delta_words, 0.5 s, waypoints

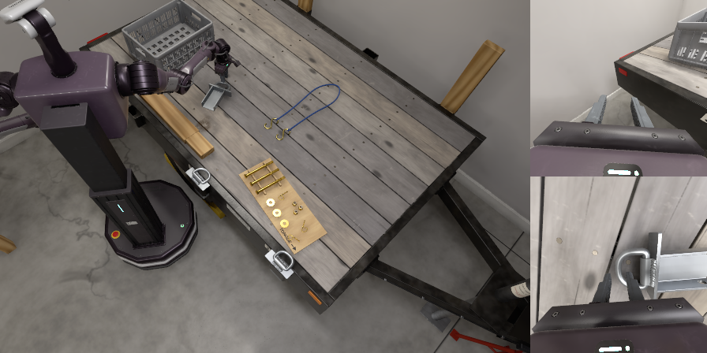R -163 1457 1407, 0 100 0, -39 0 -92, 26. L -943 1368 1234, -12 41 91, 98 21 3, 44. Base. Camera 2246, 3 88 48, 100 -4 0

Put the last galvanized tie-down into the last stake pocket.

R right 2 down 41 near 3 cw 1 L right 0 B500500500
